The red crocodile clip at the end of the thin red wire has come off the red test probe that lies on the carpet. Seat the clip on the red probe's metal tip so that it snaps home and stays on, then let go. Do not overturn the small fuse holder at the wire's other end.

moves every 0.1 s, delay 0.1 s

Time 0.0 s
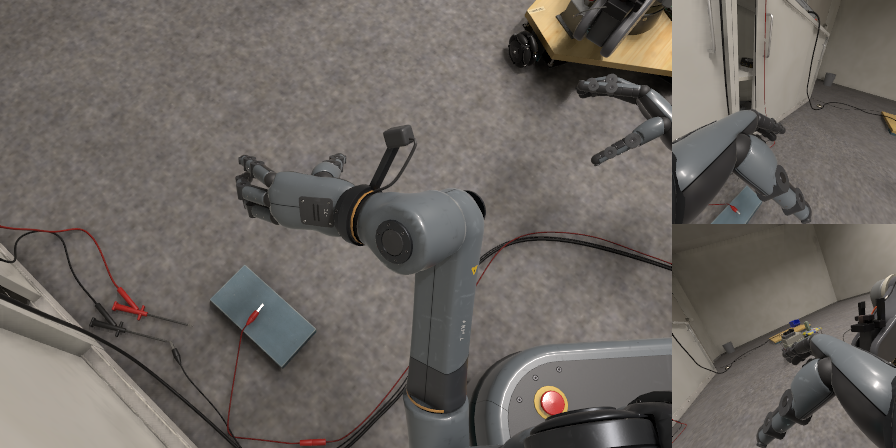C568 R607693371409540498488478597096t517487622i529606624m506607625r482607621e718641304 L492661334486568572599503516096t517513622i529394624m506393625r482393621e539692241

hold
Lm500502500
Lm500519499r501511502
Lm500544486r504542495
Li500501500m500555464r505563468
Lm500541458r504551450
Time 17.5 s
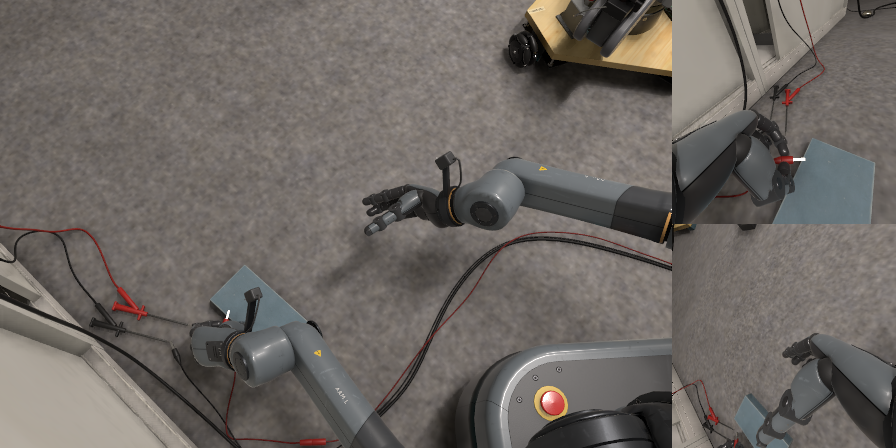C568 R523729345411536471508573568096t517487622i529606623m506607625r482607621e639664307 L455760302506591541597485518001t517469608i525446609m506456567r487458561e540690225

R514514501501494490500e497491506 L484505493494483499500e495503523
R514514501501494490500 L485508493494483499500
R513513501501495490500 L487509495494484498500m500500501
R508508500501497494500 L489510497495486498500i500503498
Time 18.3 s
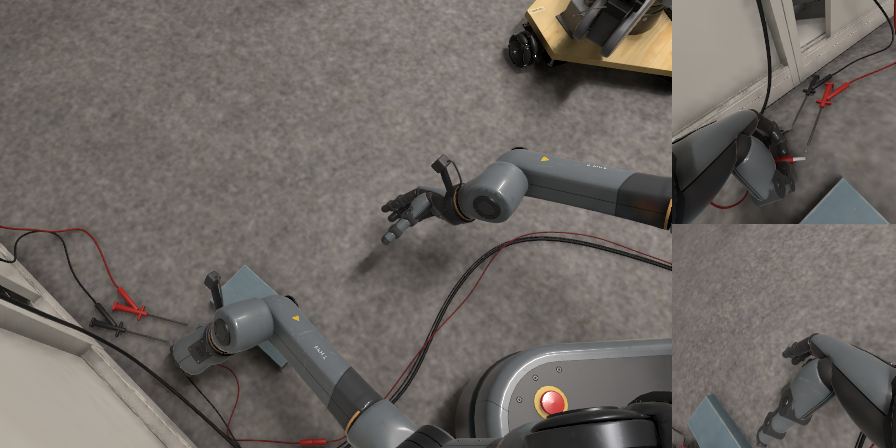C568 R531738345423553464514569571096t517487622i529606623m506607625r482607621e638659310 L444768297496596529582486556001t518468608i525446609m506456567r487458560e534691244

hold
hold
hold
L499500499
L498501499
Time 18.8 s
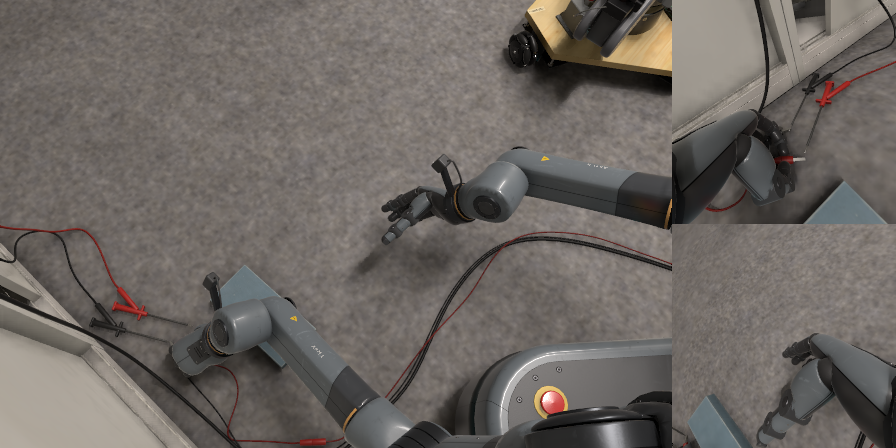C568 R531738345423552464514569571096t517487622i529606623m506607625r482607621e638659310 L443769297496596529582487555001t517468608i525446610m506456568r487458561e533691245

L497502500
L497501501
hold
L499500500
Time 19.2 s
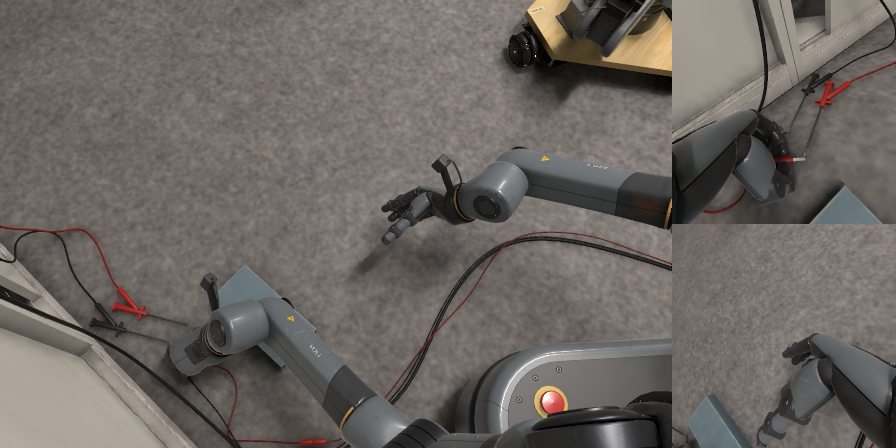C568 R531738345423552464514569571096t517487622i529606623m506607625r482607621e638659310 L442770297496596529582487555001t517468608i525446610m506456568r487458561e532690245

hold
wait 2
L499500500
L498500500
hold
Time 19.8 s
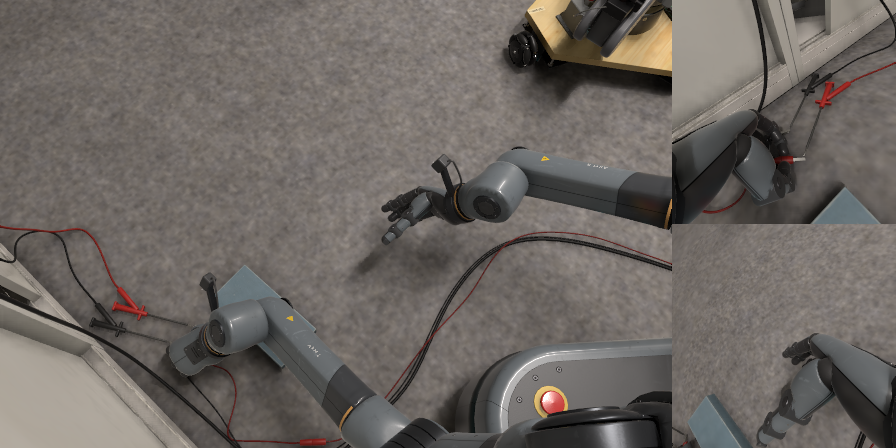C568 R531738345423552464514569571096t517487622i529606623m506607625r482607621e638659310 L442770297496596529582487555001t517468608i525446610m506456568r487458561e532690246

hold
hold
L499499500
hold
L499500500
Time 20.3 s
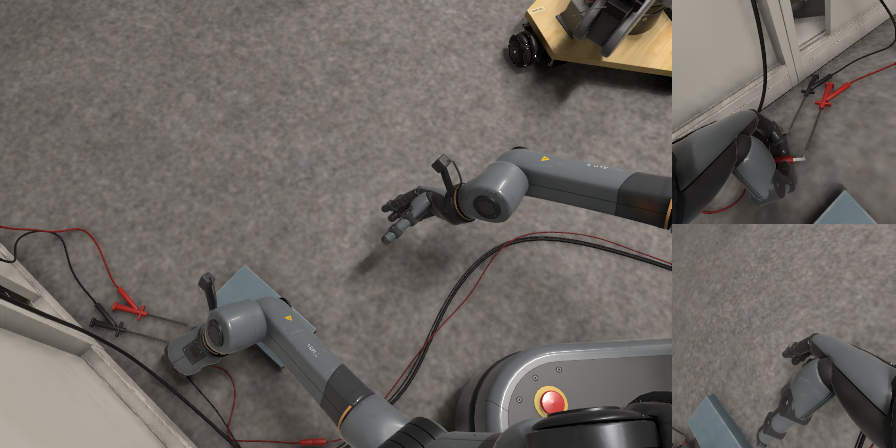C568 R531738345423552464514569571096t517487622i529606623m506607625r482607621e638659310 L441770298496596529582487555001t517468608i525446610m506456568r487458561e531690246

hold
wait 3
L499500500
L498500500
L498499501
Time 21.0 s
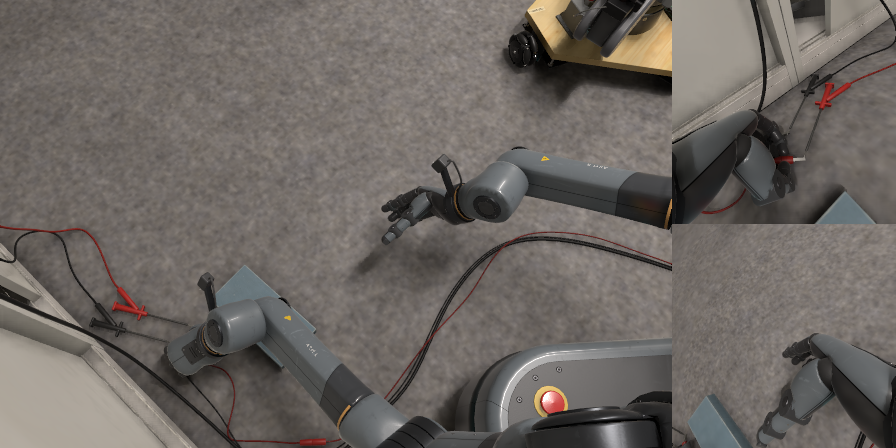C568 R531738345423552464514569571096t517487622i529606623m506607625r482607621e638659310 L441770297496596529582487555001t517468608i525446610m506456568r487458561e531690246

L498499501
L497500501
hold
hold
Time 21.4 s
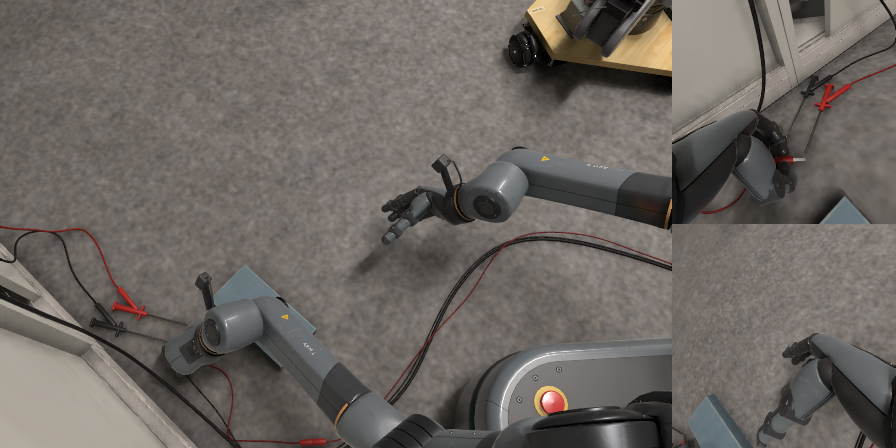C568 R531738345423552464514569571096t517487622i529606623m506607625r482607621e638659310 L440770298496596529582487555001t517468608i525446610m506456568r487458561e530690247

L502500500
L503500499
L503500499
hold
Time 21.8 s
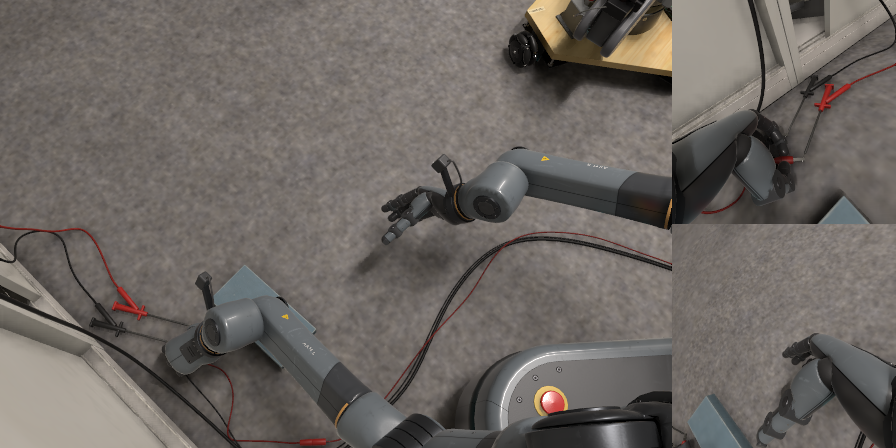C568 R531738345423552464514569571096t517487622i529606623m506607625r482607621e638659310 L440770298496596529582487555000t517468608i525446610m506456568r487458561e531690247

L501499500
hold
hold
hold
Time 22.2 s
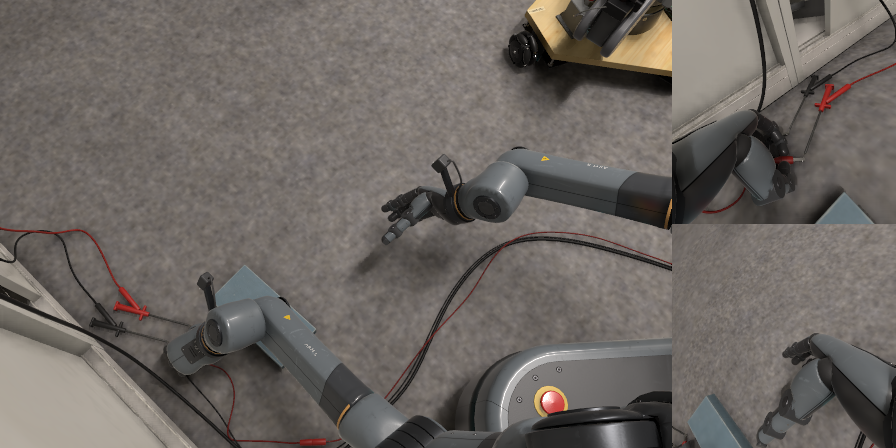C568 R531738345423552464514569571096t517487622i529606623m506607625r482607621e638659310 L441770298496596529582487555002t517469608i525446610m506456568r487458561e531690246

Lt501498499i500502499
Lt500501500i500501500
Li500499500
Lt500502500i500498500
Lt500502500i500497500
Lt500503500i500497500
Lt500505500i501491499m500500503r500501502
Lt500503500m500500504r500501504
Lt500500499m500500505r500501504
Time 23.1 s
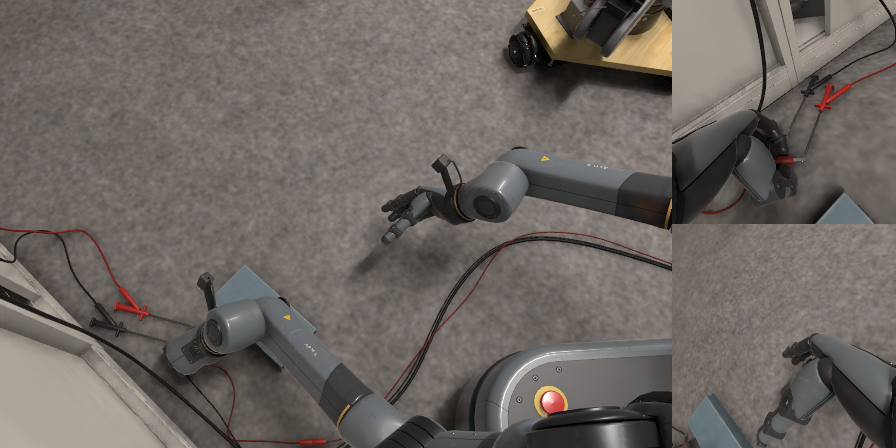C568 R531738345423552464514569571096t517487622i529606623m506607625r482607621e638659310 L441770298496596529582487555008t517472608i525441610m506456569r487459561e531690246

Lt500498500r500501503
L500499500m500500502r500500502
L500498500m500500501
L500495499m500500501r500500501
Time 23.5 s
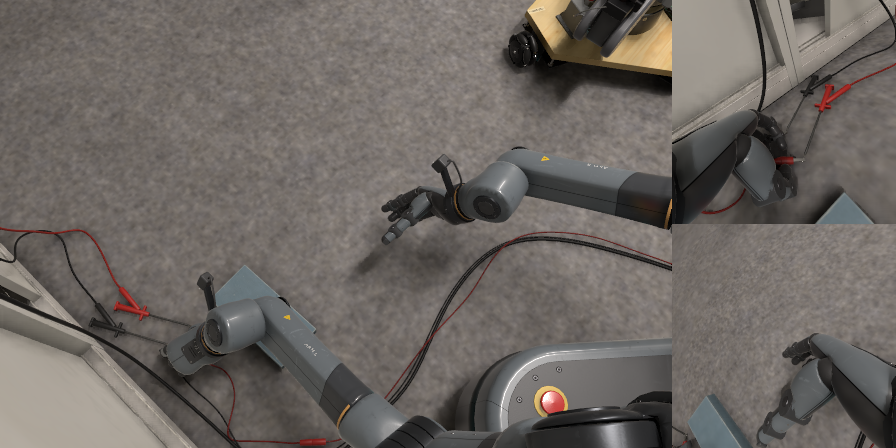C568 R531738345423552464514569571096t517487622i529606623m506607625r482607621e638659310 L441770298496596529582487555010t517472608i526435609m506456574r487460566e531690246

L501491498i500501500
L502482499
L503471501
L505463504
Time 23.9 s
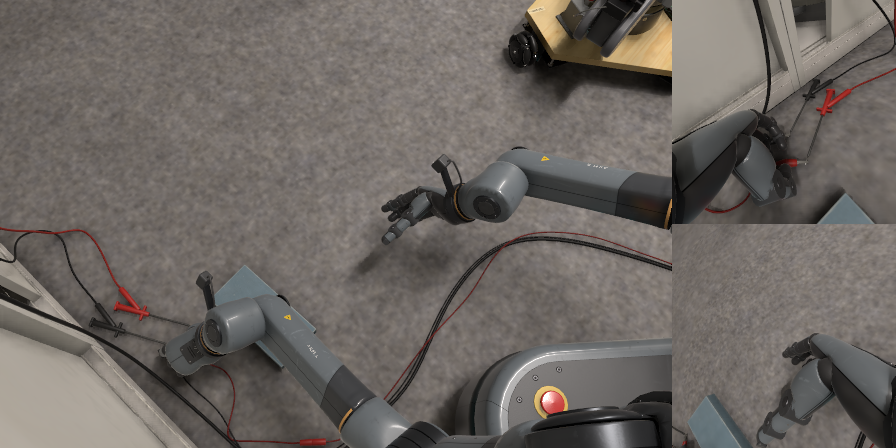C568 R531738345423552464514569571096t517487622i529606623m506607625r482607621e638659310 L441765297496596529582487555010t517472608i526436609m506456575r487460567e532691244

L508459506
L509461509e504501494
L510467510
L508478508
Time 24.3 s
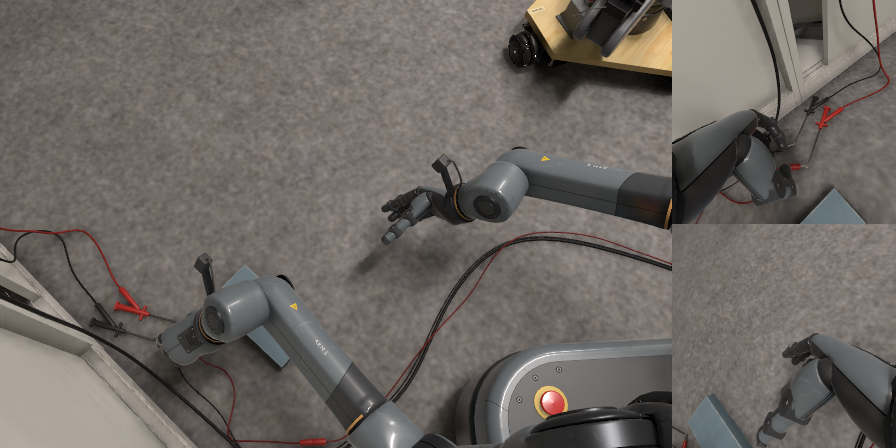C568 R531738345423552464514569571096t517487622i529606623m506607625r482607621e638659310 L444748300496596529582487555009t517472608i526436609m506456575r487460567e535691241

L504491504
L500498501
hold
hold
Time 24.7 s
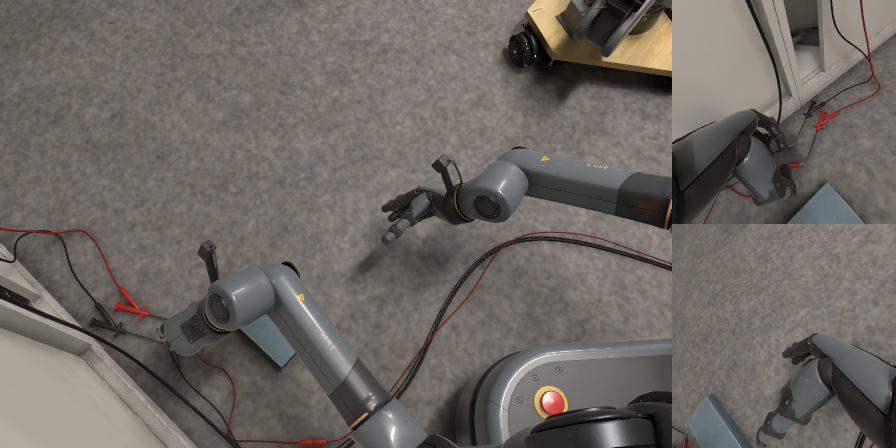C568 R531738345423552464514569571096t517487622i529606623m506607625r482607621e638659310 L446742302496596529582487555009t517472608i526436609m506456575r487460567e536692241

hold
hold
hold
hold
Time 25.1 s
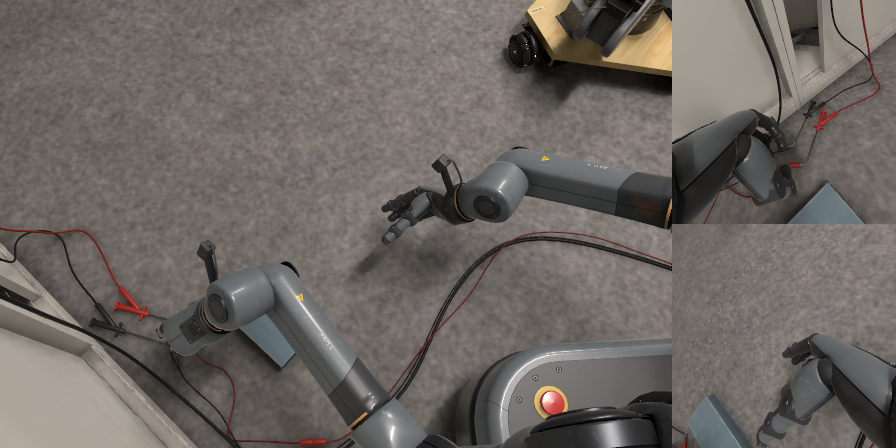C568 R531738345423552464514569571096t517487622i529606623m506607625r482607621e638659310 L446742302496596529582487555009t517472608i526436609m506456575r487460567e536692241

hold
hold
hold
hold
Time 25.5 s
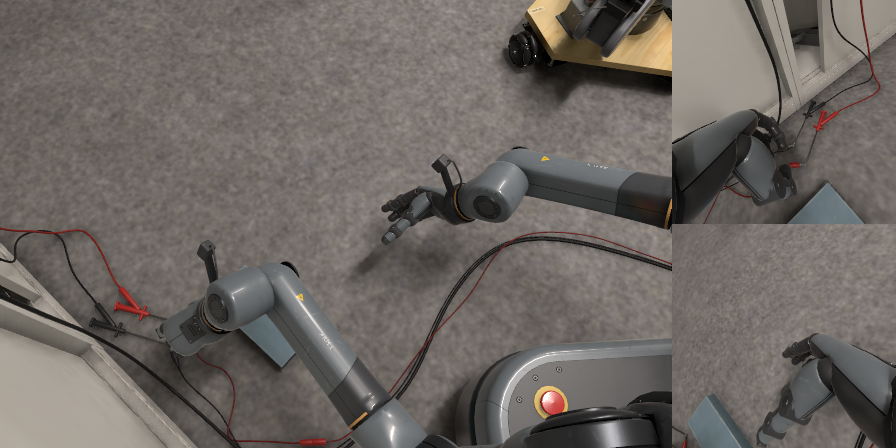C568 R531738345423552464514569571096t517487622i529606623m506607625r482607621e638659310 L446742302496596529582487555009t517472608i526436609m506456575r487460567e536692241

done
